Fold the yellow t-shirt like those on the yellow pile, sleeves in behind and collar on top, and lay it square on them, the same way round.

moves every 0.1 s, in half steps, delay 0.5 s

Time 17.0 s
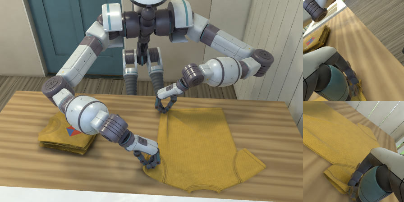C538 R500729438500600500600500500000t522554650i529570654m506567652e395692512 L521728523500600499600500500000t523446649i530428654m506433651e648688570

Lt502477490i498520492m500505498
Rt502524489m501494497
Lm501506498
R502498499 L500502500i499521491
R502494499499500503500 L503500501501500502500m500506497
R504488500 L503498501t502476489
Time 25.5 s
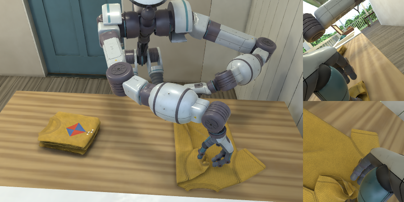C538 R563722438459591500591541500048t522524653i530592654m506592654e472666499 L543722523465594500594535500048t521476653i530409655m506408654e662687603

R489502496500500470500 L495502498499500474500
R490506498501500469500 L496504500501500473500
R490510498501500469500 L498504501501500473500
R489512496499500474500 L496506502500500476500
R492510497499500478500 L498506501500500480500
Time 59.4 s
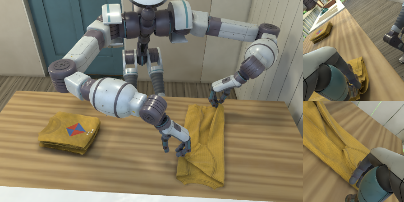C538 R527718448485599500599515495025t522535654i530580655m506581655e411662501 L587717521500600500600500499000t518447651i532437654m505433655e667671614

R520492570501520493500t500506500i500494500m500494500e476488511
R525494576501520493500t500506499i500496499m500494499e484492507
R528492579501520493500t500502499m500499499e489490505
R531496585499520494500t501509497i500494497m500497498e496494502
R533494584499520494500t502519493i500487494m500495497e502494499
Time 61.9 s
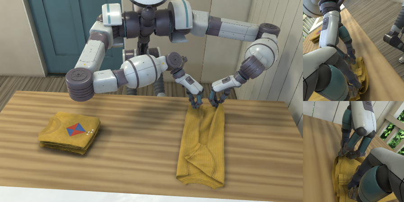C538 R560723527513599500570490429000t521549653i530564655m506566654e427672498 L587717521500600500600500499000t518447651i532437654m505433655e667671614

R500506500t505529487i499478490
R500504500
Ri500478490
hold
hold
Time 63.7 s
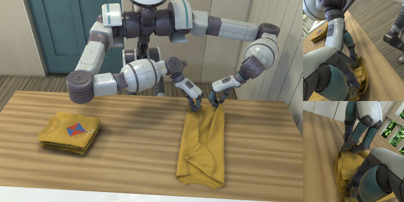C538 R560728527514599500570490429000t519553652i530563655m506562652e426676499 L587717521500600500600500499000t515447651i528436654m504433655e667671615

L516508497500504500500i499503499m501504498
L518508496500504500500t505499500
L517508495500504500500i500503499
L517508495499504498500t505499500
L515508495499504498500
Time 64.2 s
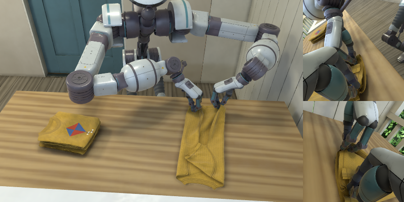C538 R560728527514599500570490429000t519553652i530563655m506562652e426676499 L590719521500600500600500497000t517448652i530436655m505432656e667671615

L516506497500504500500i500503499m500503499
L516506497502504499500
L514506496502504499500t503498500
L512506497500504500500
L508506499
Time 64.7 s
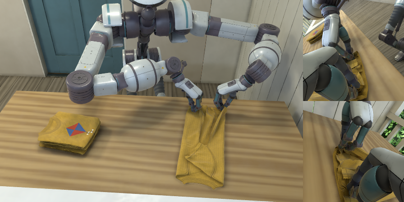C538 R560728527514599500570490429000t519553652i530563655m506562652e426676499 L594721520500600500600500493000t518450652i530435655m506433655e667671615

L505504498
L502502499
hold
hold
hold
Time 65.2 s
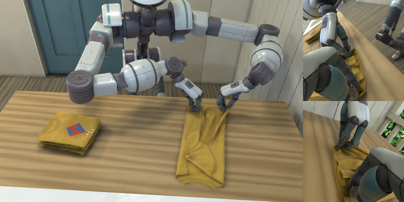C538 R560728527514599500570490429000t519553652i530563655m506562652e426676499 L598722519500600500599500490000t519451653i530435655m506434655e667672614

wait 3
L502500499500502500500
L504500498
L507500497
L511502495
L515502494
L516502493500502500500
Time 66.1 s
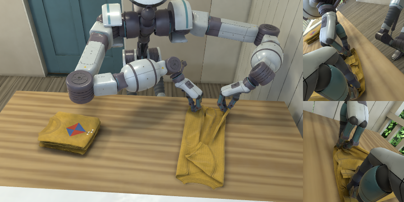C538 R560728527514599500570490429000t519554652i530563655m506562652e426676499 L598723519500600500599500490000t519451653i530435655m506434655e667672615

L516502493
L515502495500502500500
L517502495
L516502493500502500500
L516502493
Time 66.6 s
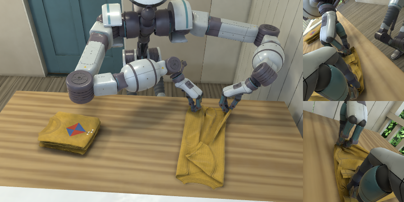C538 R560728527514599500570490429000t519554652i530563655m506562652e426676499 L601723518500600500599500489000t519451653i530435655m506434655e667672614

L515500494
L515500495499502498500e500490496
L513500494e500492496
L509502496
L505502498
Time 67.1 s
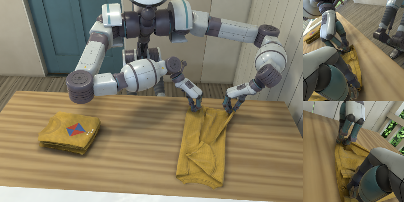C538 R560728527514599500570490429000t519554652i530563655m506562652e426676499 L605723516499600500599501487000t519451653i530435655m506434655e667673614

hold
L502500499
hold
hold
hold
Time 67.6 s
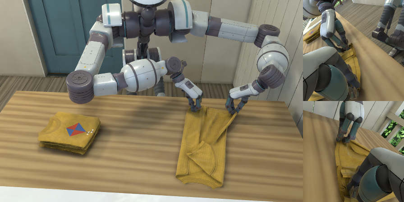C538 R560728527514599500570490429000t519554652i530563655m506562652e426676499 L608724515500600500599500486000t519451653i530435655m506434655e667672613

L500498500
L500496500
L496492502
L495490502
L493486503500502500500
L489484505
L485482506500502500500
L482482508500502500500
L479482507
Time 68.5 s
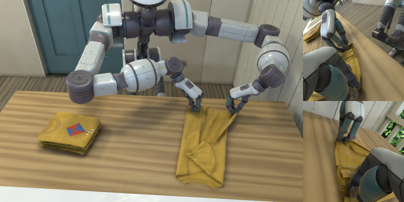C538 R560728527514599500570490429000t519554652i530563655m506562652e426676499 L608723515500600500599500486000t519451653i530435655m506434655e667672613

L475486509501502502500
L473488508
L473490508502502499500
L471492508502502499500
L471496508500502500500
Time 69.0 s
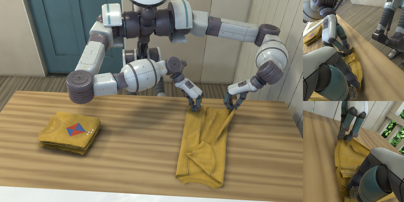C538 R560728527514599500570490429000t519554652i530563655m506562652e426676499 L605718517500600499599500484000t519451653i530435655m506434655e667671613

L473502508
L473508508501502502500
L472512506501502502500
L472514506
L474514505500502500500
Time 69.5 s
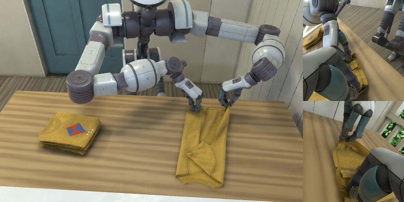C538 R560728527514599500570490429000t519554652i530563655m506562652e426676499 L598715519501600500599500483000t519451653i530435655m506434655e667671611

L476516506
L478518505500502500500
L480520504
L484522503498502501500
L488520503e499500498
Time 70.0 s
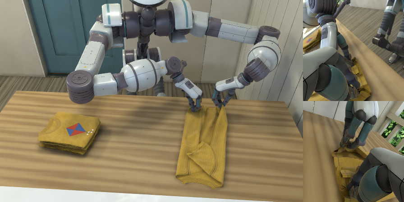C538 R560728527514599500570490429000t519554652i530563655m506562652e426676499 L591717521500600500598500482000t519451653i530435655m506434655e666673610

L492518501500502500500e501496497
L494512501e498502496
L496510500e499504498
L498506501
hold
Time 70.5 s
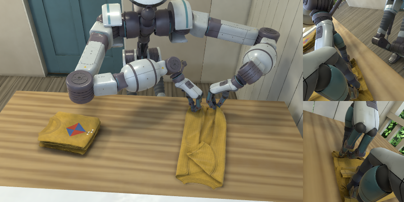C538 R560728527514599500570490429000t519554652i530563655m506562652e426676499 L585722522500600500598500480000t519451653i530435655m506434655e666675609

L500500500
hold
hold
R500502500t505523490i499481491m501496498 L502500499t503500500i499500500m500499500
R500500500t505519492i499484493m500497499 L504500498t503510501i500489501m500489501
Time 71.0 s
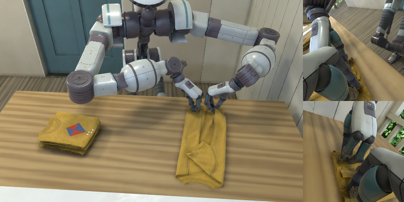C538 R560728527514599500570490429000t519554652i530563655m506562652e426676499 L584725522500600500598500479000t519451653i530435655m506434655e666675608

R498494501t505517494i500485494m500498499 L506500499t502521501i500481500m500483500
R498490501t505515494i501486494m500499499 L508500499t501523500i500477500m500478500
R498486501500502500500t503505498i499496498m500506501 L511500500i500482499m500485499
R498486501501504502500t502485501i500517502m500513501 L510500498m500491499
R498486501502510504500t503479501i500523501m500527502 L508498499
R496488502501516506500t502477502i501525500e528480494 L506496499
R496488502501518508500t500482501i499520499m500515501 L503494501
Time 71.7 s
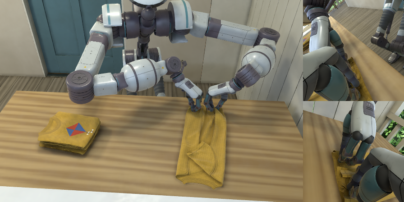C538 R560728527513599500570490429000t520553652i531563655m506562652e426675499 L584725522500600500598500479015t521460654i530426656m506424655e666675608

R497488503502518510500i499516498 L500492500m500496501
R497492503503514507500i499510498 L502492499
R498494501500510504500i500502500 L502494499m500499500
Rt500499500i500497501
Ri500495501 Lm500501500
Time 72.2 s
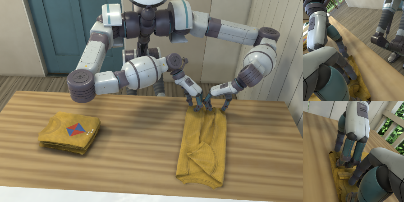C538 R559725527512599500565492424029t522535653i531581655m506587654e429673498 L587725522500600500598500479046t521476653i530408655m506411654e666674609

L500500500
hold
hold
R500500500500502500500 L502498499500498500500
R500498500501504502500 L502496499500494500500
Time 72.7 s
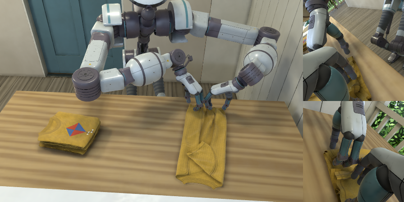C538 R558723528507600500557496418048t521525653i530595654m506591655e434671497 L587723522500600500598500479048t521476653i530408655m506408654e666674609

R503498501501508502500 L504492498500488500500
R504498500500512500500 L506490499500484500500
R504498500501518502500 L508486499500478500500
R504498498501522502500 L508484499500472500500
R504498500501524502500e539496498 L508486499500468500500
R503498501502524504500 L506490499498468501500
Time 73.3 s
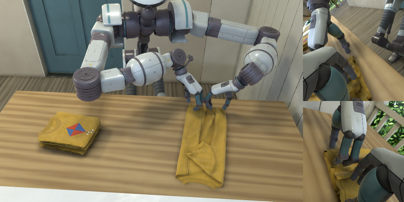C538 R558722528506600500555496417047t521524653i530592654m506591655e435670497 L587723522500600500598500482048t521476653i530408655m506408655e666674610

R503496503500524504500 L506492499498468501500
R504496500499524503500e541478499 L506496499498468501500
R506498499501524502500e540452497 L506498499500466500500
R504496498502524504500e539440498 L506500499500464500500
R504496500502522504500e539442500 L504502500500462500500
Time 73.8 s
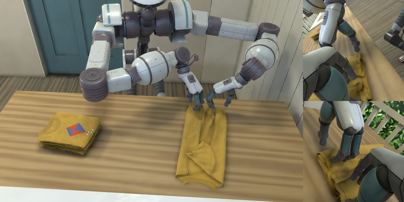C538 R559722528505600500540498408047t521524653i530592654m506591655e442671497 L589719521501600500600499505048t521476653i530408655m506408655e668670616

R504496500500522504500e540440502 L504502500498462501500
R504496500502524504500e538442503 L503504501498462501500
R504494500501524502500e535444504 L502504499498464501500
R504496500501520502500e534454507 L500508500498470501500
R502498499499516503500e527462506 L502506499498476501500
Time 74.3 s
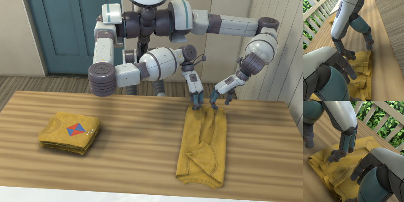C538 R559721528502600500519499402047t521524653i530592654m506591655e452664496 L591718521501600500594499535048t521476653i530408655m506408655e669666625

R502498499501510502500e518470505 L503504501500482500500
R502498499501506502500e513472505 L500502500500490500500
Re505482502 L497502499500496500500
L500502500
hold
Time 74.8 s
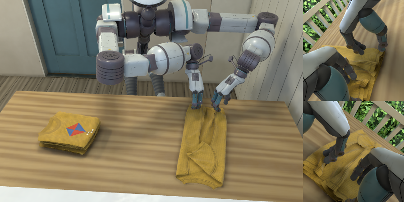C538 R560720528500600500499500400047t521524653i530592654m506591655e461650497 L591720521500600500578500562048t521476653i530408655m506408655e669662633

hold
R499504503e506486504 L498502501498500501500
R500508504497500499500e511476506 L499506503
R502514510496500500500e518476505 L500514504497500503500
R503520512494500501500e525480507 L500518504495500504500
R502522510494500501500e525488507 L498520505495500504500
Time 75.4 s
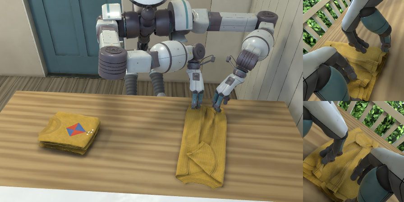C538 R561720528499600500495500400047t521524653i530592654m506591655e464644498 L591720521500600500574500567048t521476653i530408655m506408655e669661635

R501520508494500501500e525500507 L500518504495500504500
R501520506494500501500 L499520503495500504500
R501516502 L500518500497500503500
R500516500 L500516500
R500514500 L500512500
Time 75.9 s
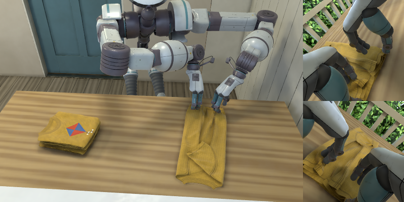C538 R561723529499600497495497400047t521524653i530592654m506591655e468640499 L591723522498600498574503567048t521476653i530408655m506408655e669661636

R500510500 L500510500
R500508500
Rt500499500
Lt501500500
hold
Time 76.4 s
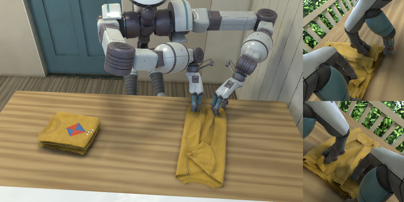C538 R561728530499600493495493400047t521524653i530592654m506591655e471641500 L591727522495600495574507567048t521476653i530408655m506408655e669660638

Rt500498500
Rt500500501i500499500m500498500 Lt500498500i500502500m500502500
R501506497t500501500m500499500 L499506498t501497500i499503500
R500506496t501506499i500496499m500498499 L497506497t501490499i499507499m500504499
R499506494t501511498i500492499m500496499 L496504495t501483497i500510498m500505498
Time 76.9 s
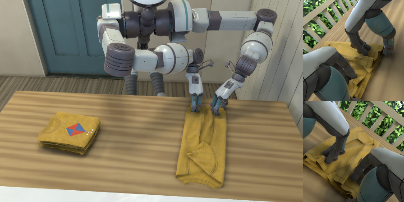C538 R561728530500600494495494400046t521525653i530592654m506591655e471642500 L591728522495600495574507567048t521476653i530408655m506408655e669660638

R499506492t501512498 L496504495t501482497i500510498m500506499
R499504492t501513498i500492499m500495499 L496502495t501488497i500508498m500506499
R499502494t501511498i500493499m500495499 L497500497t501493499i500506499m500505500
R500502496t501509499i500493499m500495500 L497500497t500495499i500505499m500505499
R500500496t500506499i500494499m500496500 L496500495i500504500m500504500
R500500496t500505499i500495499m500496500 Lt500496500i500504500m500504500
R500500496t500505499i500495499m500496499 L497500497t500496500i500504500m500503500
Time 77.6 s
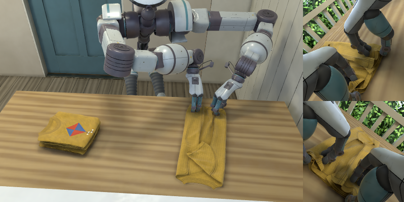C538 R561729529499600494495494400031t522535651i530585654m506587654e471642500 L590728521495600495574507567022t522460651i530419653m506415653e669661637

R499500494m500496500 L497500497t500496500i500504500m500503500
R499500494t500503500i500496500m500497500 L496502495t500495499i500504499m500504500
Rt500503500m500497500 L498502495t500495499i500505499m500504500
R500502496t500504500i500496500m500497500 L497500497t500495499i500505499m500504500
R499502494t500504499i500496499m500497500 L497500497t500494499i500505499
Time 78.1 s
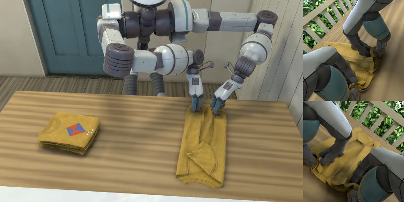C538 R561729528499600493495493400011t523546650i530576652m506580653e470642500 L589728521495600495574507567009t523453650i530426652m506422653e669662636

R499500494t500505499i500495499m500496500 L496502495i500506498m500503499
R499500494i500495499 L496502495t501493498i500507498m500503499
R499502494t500506499 L497502497
R500502496t500507498i500494498m500497499 L497500497t501492497m500502500
R500500496i500494498m500497499 L497500497i499507498
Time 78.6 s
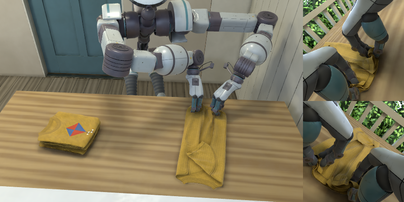C538 R561729527499600493495493400003t523550650i530572653m506575653e469642500 L588728520495600495574507567003t522451650i530429653m506427653e669662635

Ri500493498m500497499 Lm500502500
L499502498
Rt500508497 Li500508498
Rm500497499
Lm500502500
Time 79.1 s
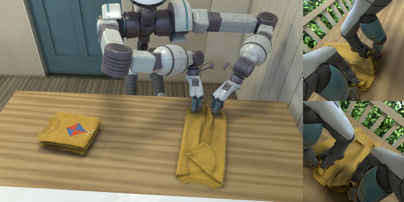C538 R561729525499600493495493400001t523550651i530572653m506572653e468642499 L587728519495600495574507567001t523451651i530429653m506429652e669663634

Lt501490497
hold
Li499508497
Lm501502499
Lt501489497
hold
Li500509497
Lm500503499
hold
hold
hold
Lt501489496
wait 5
R497498499e498490501 L497498499
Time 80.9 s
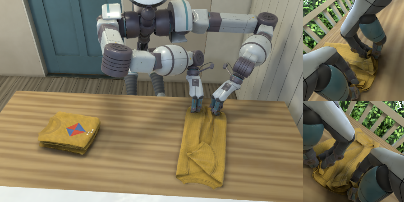C538 R561728525499600493495493400001t523550651i530571653m505571653e468642499 L587728519495600495574507567000t522451652i530429654m506431653e669663633

R495492498500498500500 L496492500500498500500
R490488498500496500500 L490488502500496500500
R484488498500494500500 L486488502500494500500
R477488497500494500500 L479488503500492500500
R472488495500492500500 L474488505500492500500i499510497
R467486495500488500500 L467488506500490500500
R463488495500486500500e449480498 L463490505500488500500
R456492493500486500500e437480497 L459492505500486500500m500503499
R452496491500486500500e431486498 L454496505500484500500
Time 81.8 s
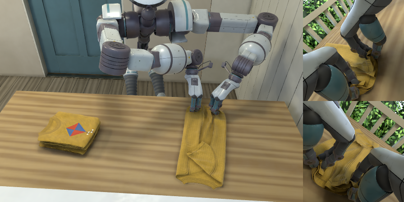C538 R559727525499600493498493400000t523550651i530571653m505570653e466639499 L585726519495600495572507569000t522451652i530429654m506431653e669663633

R451498489500484500500e428488501 L453500503500484500500t501488496i500510496
R453500488500484500500e426490502 L453500503500484500500
R453500488500484500500e425492505 L453500503500484500500e497514464
R452500486501484502500e424494505 L454500501500484500500e495520459
R453496483500484500500e422490511 L454498499497484499500e493524455
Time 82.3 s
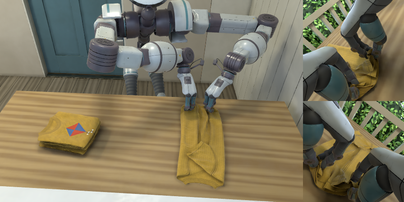C538 R550724523500600493508493401000t523550651i530571653m505570653e453635498 L577723520495600495565507576000t522451652i529430654m506432653e669665630

R454500485502484499500e421494513 L454502501500484500500
R456500484502486499500e419494514 L458500499500486500500
R460500485500486500500 L470500496500492500500
R474500490 L486500498
hold
